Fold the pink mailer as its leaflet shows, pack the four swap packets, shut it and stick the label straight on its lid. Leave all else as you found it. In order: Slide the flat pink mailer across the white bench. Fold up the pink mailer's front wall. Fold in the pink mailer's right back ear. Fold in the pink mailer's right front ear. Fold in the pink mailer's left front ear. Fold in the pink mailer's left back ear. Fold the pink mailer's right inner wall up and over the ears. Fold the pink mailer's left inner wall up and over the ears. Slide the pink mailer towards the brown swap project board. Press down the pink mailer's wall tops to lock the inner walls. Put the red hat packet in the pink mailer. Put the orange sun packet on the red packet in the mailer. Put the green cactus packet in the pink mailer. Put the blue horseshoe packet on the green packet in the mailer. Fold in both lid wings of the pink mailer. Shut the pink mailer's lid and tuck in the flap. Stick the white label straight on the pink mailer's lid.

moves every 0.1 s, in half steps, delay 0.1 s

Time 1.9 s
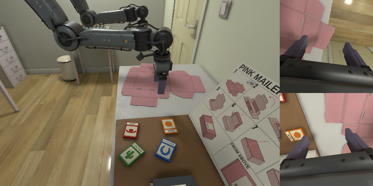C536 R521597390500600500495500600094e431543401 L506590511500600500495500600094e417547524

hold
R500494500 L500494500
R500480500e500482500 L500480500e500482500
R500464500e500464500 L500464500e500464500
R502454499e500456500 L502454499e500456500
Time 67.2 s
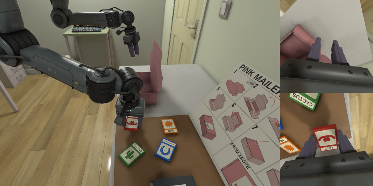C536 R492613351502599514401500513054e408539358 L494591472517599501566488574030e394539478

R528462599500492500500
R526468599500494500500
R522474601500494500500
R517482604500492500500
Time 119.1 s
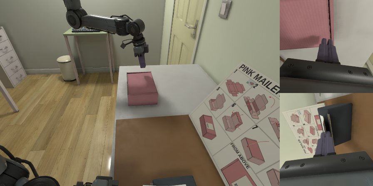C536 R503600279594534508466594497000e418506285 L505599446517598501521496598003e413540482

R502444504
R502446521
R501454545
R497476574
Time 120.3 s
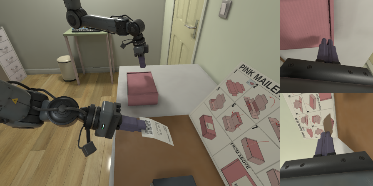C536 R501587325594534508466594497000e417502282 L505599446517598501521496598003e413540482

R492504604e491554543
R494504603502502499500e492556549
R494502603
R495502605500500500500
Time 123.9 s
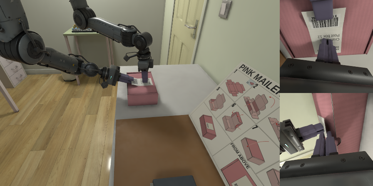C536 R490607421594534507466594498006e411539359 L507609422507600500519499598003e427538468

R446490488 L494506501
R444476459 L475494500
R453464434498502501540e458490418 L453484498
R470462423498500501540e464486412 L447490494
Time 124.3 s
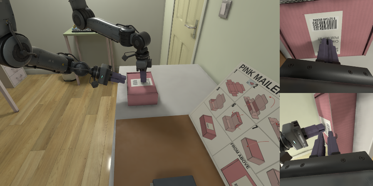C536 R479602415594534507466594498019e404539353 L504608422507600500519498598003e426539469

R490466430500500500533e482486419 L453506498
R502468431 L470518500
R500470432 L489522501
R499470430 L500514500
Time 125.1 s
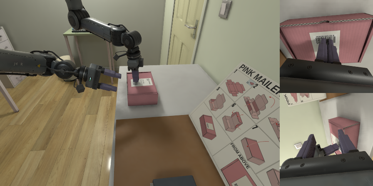C536 R476590388594535507465594497060e396531322 L495606422508600500519498598013e418540474

L492458579501500488540
L487468591501500486500
L489470590500500484500
L489470590501500486500
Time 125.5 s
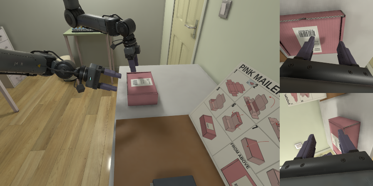C536 R476590389594535507466594497060e396531322 L493596440518598501519495598060e409539486

L490472583501500486500
L494482553
hold
hold
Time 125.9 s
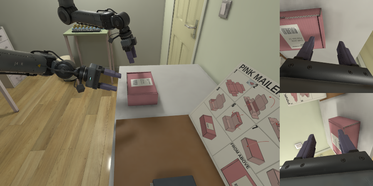C536 R476590389594535507466594498060e396531322 L491591454526597501519494598060e397537495

hold
hold
hold
hold
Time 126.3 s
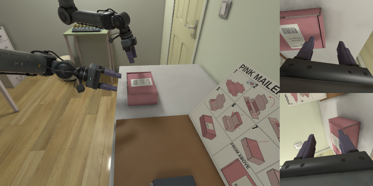C536 R476590389594534506466594497060e396531322 L491591454526597502519494598060e397537495

hold
hold
hold
hold
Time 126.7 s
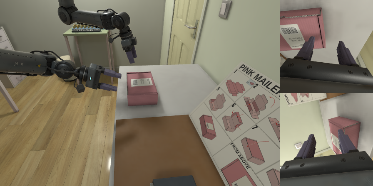C536 R476590389594534506466594497060e396531322 L491591454526597502519493598060e397537495

hold
hold
hold
hold
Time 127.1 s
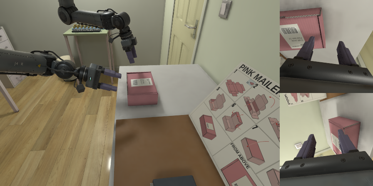C536 R476590389594534506466594497060e396531322 L491591454526597502519493598060e397537495

done
